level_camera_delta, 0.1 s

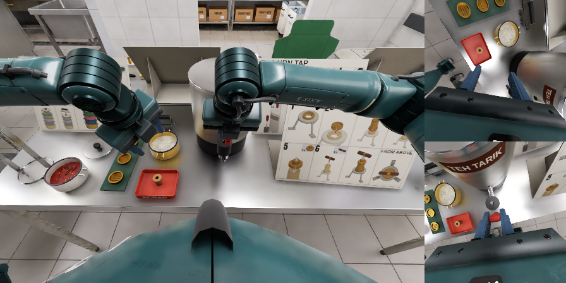R 41 320 315, 3 92 38, 100 -1 -7, 21. L -150 313 288, 1 93 37, 58 -31 76, 60. Base. Head 0 48. Camera 560, 0 74 67, 100 0 0

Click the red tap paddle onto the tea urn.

R492500501500500501488 L474497495506519504500 B500500500 E500499
